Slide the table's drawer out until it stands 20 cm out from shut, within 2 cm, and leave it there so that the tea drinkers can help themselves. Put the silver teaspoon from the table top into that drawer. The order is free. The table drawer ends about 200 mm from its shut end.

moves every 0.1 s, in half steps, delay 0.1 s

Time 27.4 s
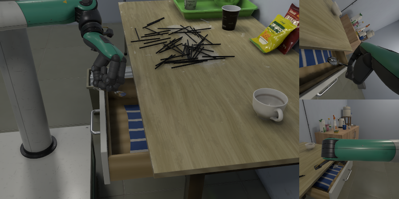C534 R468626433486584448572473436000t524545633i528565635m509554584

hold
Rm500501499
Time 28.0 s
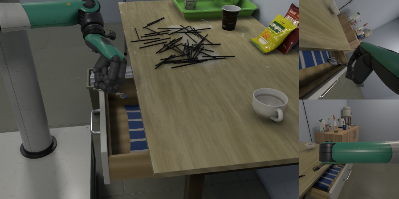C534 R469627433485583447570471434000t524545633i528565635m509555583

R518536503494502494500
R522540505493506492500
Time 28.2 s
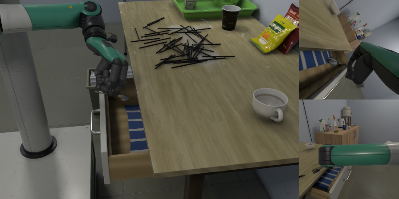C534 R470630433486583446569469435000t524545633i528565635m509555583

R530540506493510484500t501503499m500500499
R530538506496514476500i500498499
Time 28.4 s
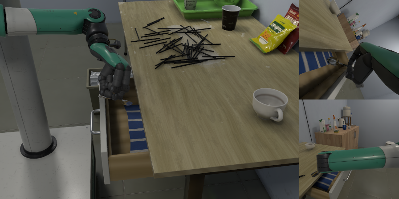C534 R473635434488582443567465434000t524545633i528565635m509555583

R524530504502516472500
R520520503506516470500t501503498
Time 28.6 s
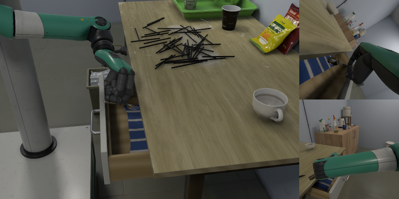C534 R476639434492581442559457432000t524546633i528565635m509555583

R516514501508518470500m500500501
R512512501510518473500
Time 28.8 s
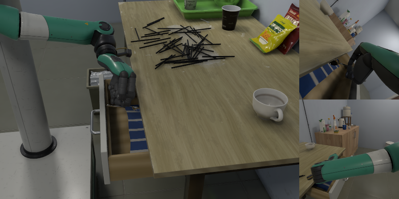C534 R479641435498583444550452427000t524546633i528565635m509555583

R510512501512518473500
R508512501514518473500
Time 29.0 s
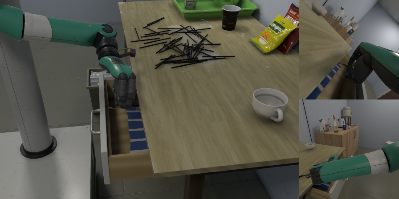C534 R481643435503585447539450422000t524546633i528565635m509555583

R510512499518518475500m500500499
R508514499519516477500i500499500
